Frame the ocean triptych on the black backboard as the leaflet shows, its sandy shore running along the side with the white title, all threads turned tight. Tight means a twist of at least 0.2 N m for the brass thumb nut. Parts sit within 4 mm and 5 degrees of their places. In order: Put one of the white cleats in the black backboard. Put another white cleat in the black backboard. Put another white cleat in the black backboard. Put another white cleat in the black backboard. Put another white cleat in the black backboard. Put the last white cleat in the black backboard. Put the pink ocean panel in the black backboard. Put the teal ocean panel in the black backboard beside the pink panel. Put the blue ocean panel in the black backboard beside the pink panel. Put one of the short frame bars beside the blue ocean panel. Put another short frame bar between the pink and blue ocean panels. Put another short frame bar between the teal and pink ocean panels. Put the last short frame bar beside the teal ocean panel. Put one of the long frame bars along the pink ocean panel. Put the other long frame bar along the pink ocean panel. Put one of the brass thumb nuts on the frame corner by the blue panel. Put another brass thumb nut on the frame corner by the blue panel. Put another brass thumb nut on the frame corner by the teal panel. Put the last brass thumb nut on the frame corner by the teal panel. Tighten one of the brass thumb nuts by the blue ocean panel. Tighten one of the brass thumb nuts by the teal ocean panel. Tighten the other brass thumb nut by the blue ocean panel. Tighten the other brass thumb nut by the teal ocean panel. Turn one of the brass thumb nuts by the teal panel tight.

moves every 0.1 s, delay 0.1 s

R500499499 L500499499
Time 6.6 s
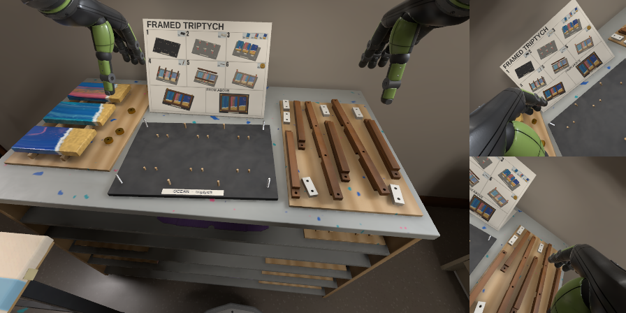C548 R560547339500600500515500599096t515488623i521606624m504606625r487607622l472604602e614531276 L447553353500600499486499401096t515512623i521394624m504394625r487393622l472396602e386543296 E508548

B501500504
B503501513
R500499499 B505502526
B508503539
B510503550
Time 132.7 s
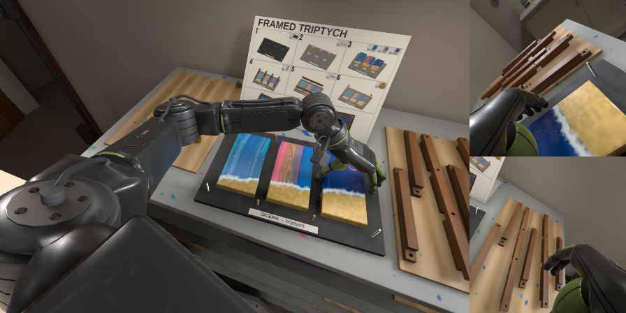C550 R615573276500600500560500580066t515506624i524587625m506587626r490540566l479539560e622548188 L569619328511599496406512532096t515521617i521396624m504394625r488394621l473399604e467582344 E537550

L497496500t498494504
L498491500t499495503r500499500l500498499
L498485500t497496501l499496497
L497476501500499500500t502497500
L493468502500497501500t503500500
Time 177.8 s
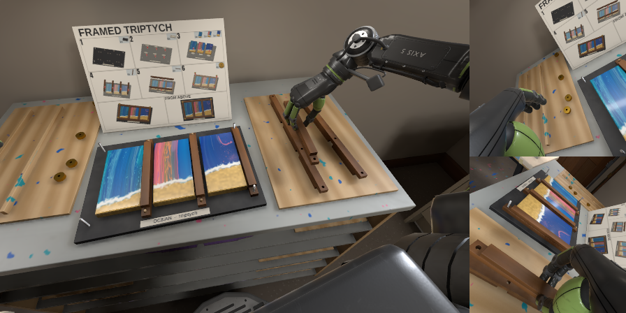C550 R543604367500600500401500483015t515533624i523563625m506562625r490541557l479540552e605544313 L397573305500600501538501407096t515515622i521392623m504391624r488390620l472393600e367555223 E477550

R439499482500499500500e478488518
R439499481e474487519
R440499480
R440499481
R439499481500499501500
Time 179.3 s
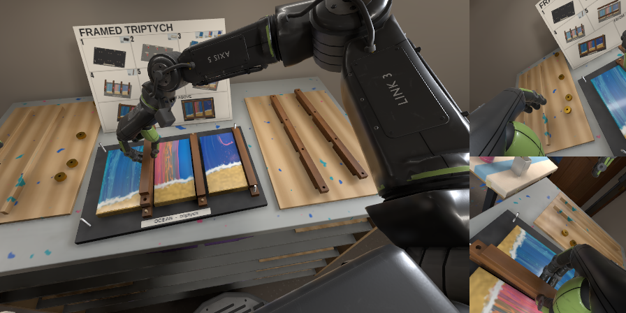C550 R443603339501600499402501478015t515533624i523563625m506562625r490542556l478541551e538531334 L398574304500600501538501407096t515515622i521392623m504391624r488390620l472393600e368555222 E477550

R442499482
R447498484501499501500
R455499486t501520493i499490497e459522485
R470504491e472527491
R484509495500500501500t501519493i499491497m500491496e485523495
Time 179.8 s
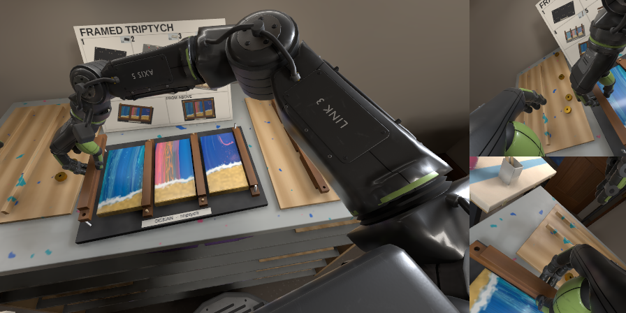C550 R414604330501600500403501477015t515533624i523562625m506562625r490543556l478542551e510537326 L398574305500600501538501407096t515515622i521392623m504391624r488390620l472393600e368555223 E477550

R494506499t501518493e493515498
R500501500e497505499
R502499499
Rt502519493m499490496
R501498500t502520493i499490497
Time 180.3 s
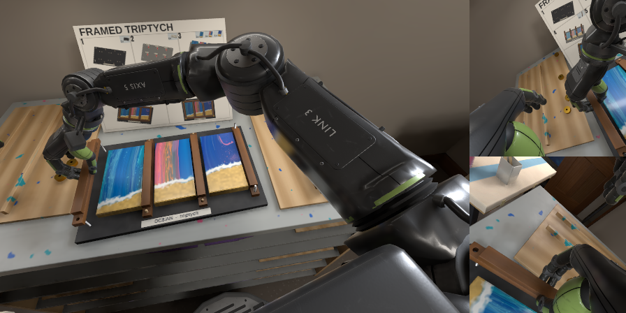C550 R411607330500600500403500478015t514533624i523562625m506563625r490543556l478542551e506543325 L398573305500600501538501407096t515515622i521392623m504391624r488390620l472393600e368554223 E477550

R502499502500501501500
R502499504
R502499506500502501500
R502499504e500509502
R502500502
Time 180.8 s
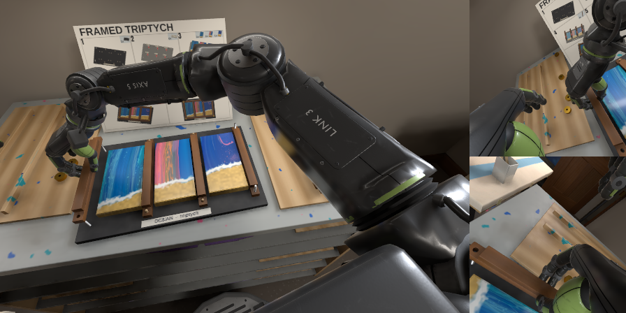C550 R411607332499600500402499480015t515533624i524562625m506563625r490543556l478542551e507544325 L398573305500600501538501407096t515515622i521392623m504391624r488390620l472393600e368554223 E477550

R501502500
R501503499
R501504499e499509500
R502504499e501511501
R502504499499500500500e499509500
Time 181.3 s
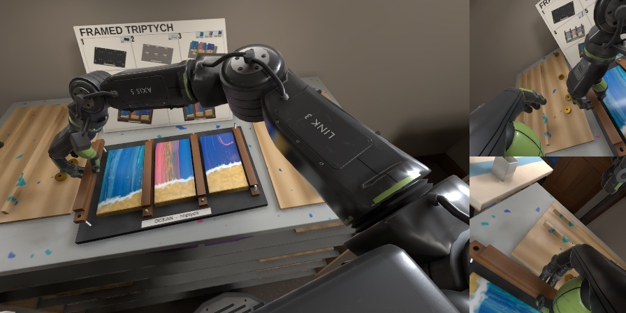C550 R411609332499600500402499480015t515533624i524562625m506563625r490543556l478542551e507548326 L398574305500600501538501407096t515515622i521392623m504391624r488390620l472393600e368555223 E477550

R502504499e499510500
R501504499
R501505499
R501504499
R502504499e499508500
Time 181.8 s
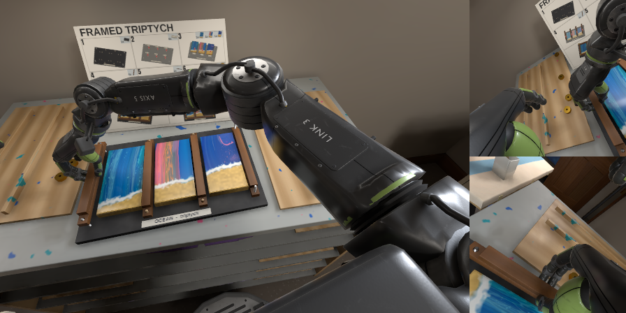C550 R411612332499600499402499480015t515533624i524562625m506563625r490543556l478542551e507552327 L398574305500600501538500407096t515515622i521392623m504391624r488390620l472393600e368555223 E477550

R502504499e499510499
R502504499t503519493e499509499 Le500502501
R501503500e499506498
Re499505499
R501500499 Le500501500
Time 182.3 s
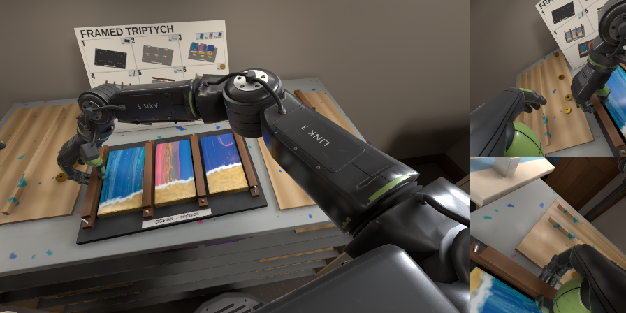C550 R411616332499600499402499480015t515533624i524562625m506562625r490543556l478542551e508557327 L398575305500600501538501407096t515515622i521392623m504391624r488390620l472393600e368556223 E477550

hold
R501499499 L501498500
hold
hold
hold
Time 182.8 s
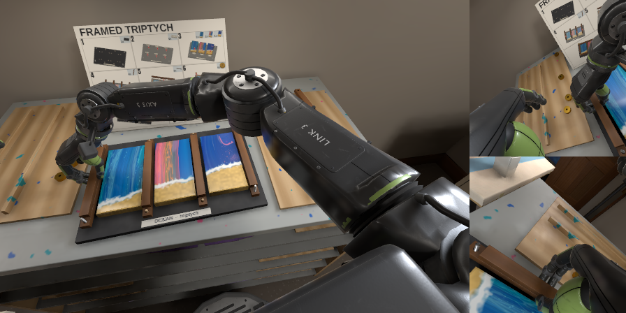C550 R411615332500600499402499480015t515533624i524562625m506562625r490543556l478542551e507556327 L398574305500600501538501407096t515515622i521392623m504391624r488390620l472393600e368555223 E477550

hold
L501498499
R502499499t501512497i499494498m500494498
Rt500502500i500499500m500499500
Rt500498500i500502500m500502500
Rt500496500i500504500m500504500
Rt500496500i500504500m500504500
Ri500503500m500503500
Rt500497500i500501500m500501500
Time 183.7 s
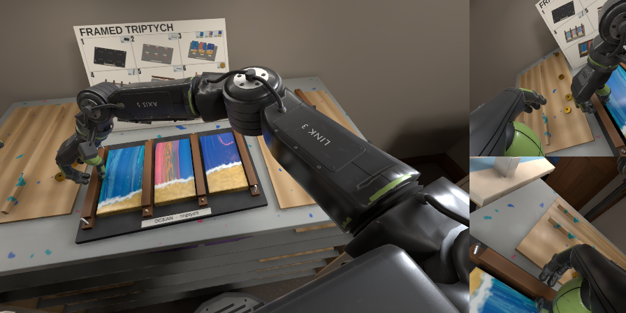C550 R411615332499600499402499480021t515530624i524566625m506566625r490543556l478542551e508556327 L398574305500600501538501407096t515515622i521392623m504391624r488390620l472393600e368555223 E477550

Rt500497500
R501497500t500497500
R501491499t501497500
R504482500500498500500t500498500r500499502l500499501e502498501 Le500500499
R510472502500494500500r500499504l501498503e507496504
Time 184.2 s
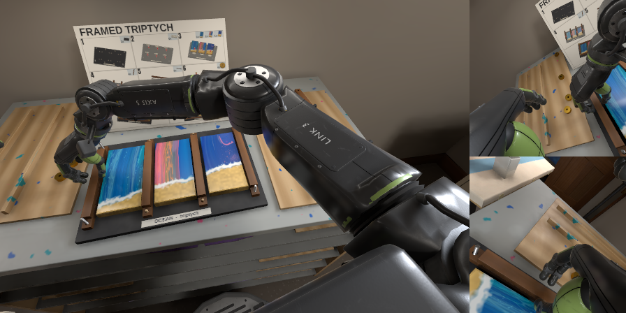C550 R411612332500600499402499479027t515526624i524567625m506568625r490543556l478542551e508555327 L398574305500600501538501407096t515515622i521392623m504391624r488390620l472393600e368555223 E477550

R521471505500488500500i500501500m500501500l501498506e513495508
R536479510500477501500t500500501r500499506l500499504
R547491515500469500500t500499501l500500502
R551498516499466500500r500500503l500500502
R551498515499466500500r500500502
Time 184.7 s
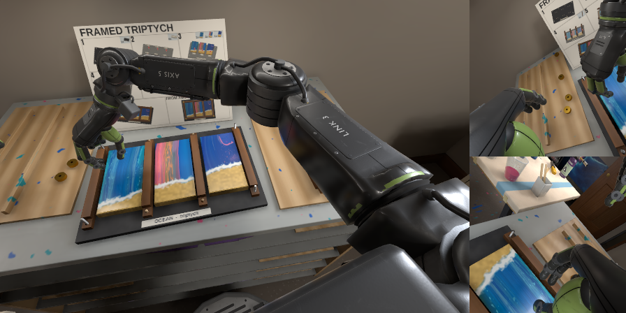C550 R428603338499600500417499445029t515525625i524568625m506568625r490541563l478540556e516555331 L398574305500600501538501407096t515515622i521392623m504391624r488390620l472393600e368554222 E477550

R551499515500466500500r500500502
R551499515500466499500m500501500l501500502
R551499515500466499500r500500502
R551499515500466499500r500499501
R552499516500465499500l500499501
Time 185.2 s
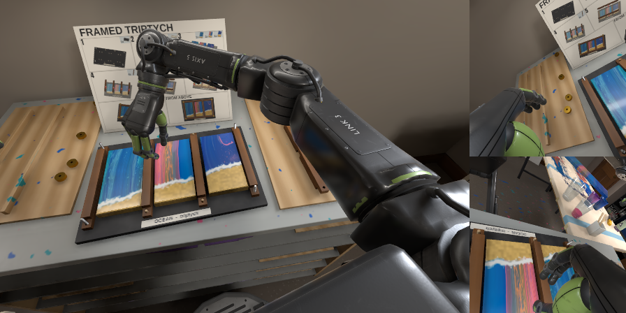C550 R455603346499600500466500406029t515525625i524568625m506569625r490541566l479540559e523556334 L398574304500600501538501407096t515515622i521392623m504391624r488390620l472393600e368554222 E477550

R552500516500465499500
R551500516500466499500e509488503 Le500500502
R552499516500467499500i499501500e513480504
R552498516500466499500e516476503
R552499516500466499500i500501500e519477502 Le501504502
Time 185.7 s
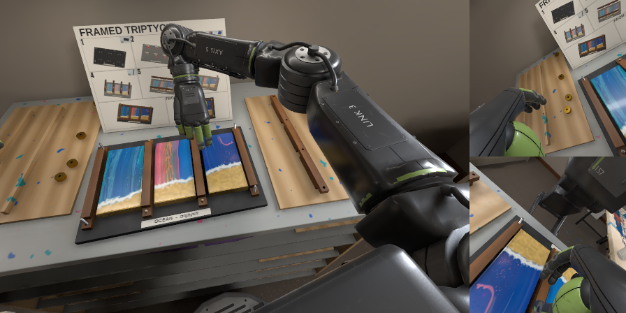C550 R482603355499600500529500404030t515525625i524569625m506569625r490540566l478539560e530551336 L398574304500600501538500407096t515515622i521392623m504391624r488390620l472393600e368554222 E477550

R552500516500466499500e522480502
R552500516500466499500e524476500
R551499516500467499500e525471497
R552499516500466499500e529476497
R552499515499466499500e536484496
